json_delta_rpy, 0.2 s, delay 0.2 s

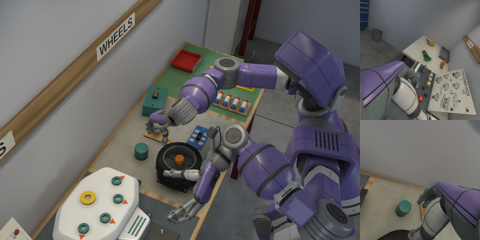R 574 38 1018, 0 1 -100, 77 -63 -1, 61, tips 15 9 124, 24 84 126, 6 84 125, -10 40 66. L 456 441 1249, 86 14 -50, 31 -91 28, 96, tips 15 12 123, 21 -106 124, 4 -106 125, -13 -107 122. Base. Camera 369 1076 2149, 9 -71 -70, -98 -19 7

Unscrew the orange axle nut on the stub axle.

{"right": {"position": {"x": -30.3, "y": 12.5, "z": -3.2}, "rotation": {"roll": -0.1, "pitch": 0.1, "yaw": -15.3}}}
